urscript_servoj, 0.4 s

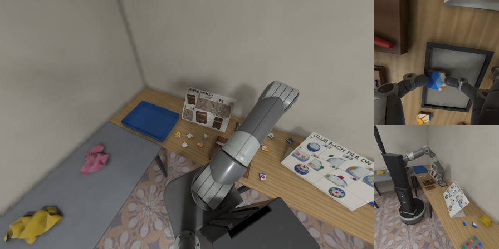R joints 69 58 5 90 -17 38 -24, 312 -536 30, 0 1 -100, 70 -71 0, 35, tips 0 -31 158, 30 123 158, 0 28 160, -30 123 158. Torso joints 861. Base. Head -25 53. Camera 7 125 923, 55 -26 -79, -42 -91 0
servoj([1.1956, 1.0159, 0.0877, 1.5628, -0.3050, 0.6651, -0.4151])
rq_move(196)
set_thumb([0.000, -0.031, 0.158])
set_index([0.030, 0.123, 0.158])
set_middle([0.000, 0.028, 0.160])
set_ring([-0.030, 0.123, 0.158])
set_torso([0.861])
set_base([0.000, 0.000, 0.0000])
set_head([-0.4357, 0.9171])

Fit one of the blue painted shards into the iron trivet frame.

servoj([1.2029, 1.0319, 0.0930, 1.5497, -0.3028, 0.6682, -0.4241])
rq_move(222)
set_thumb([0.000, -0.021, 0.154])
set_middle([0.000, 0.012, 0.153])
set_base([0.000, 0.000, -0.0001])
set_head([-0.4338, 0.9171])
